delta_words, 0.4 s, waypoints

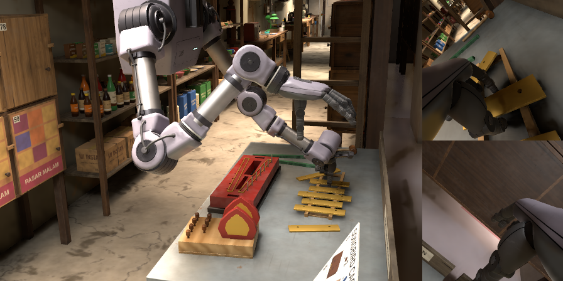R 247 289 1052, 34 93 -10, 92 -35 -15, 96, tips 15 -12 123, 26 105 124, 5 106 125, -16 106 122, -40 102 103. L 437 707 1766, -1 100 3, -18 2 -98, 29, tips 15 -16 124, 23 -76 126, 5 -44 65, -12 -42 57, -28 -40 52. Base. Camera 728, -1 29 96, 100 3 0

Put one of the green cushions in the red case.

R right 0 tipaway 0 L left 1 near 1 open 1t500501500i500499500m500501509r500502508l500501506 B500500500
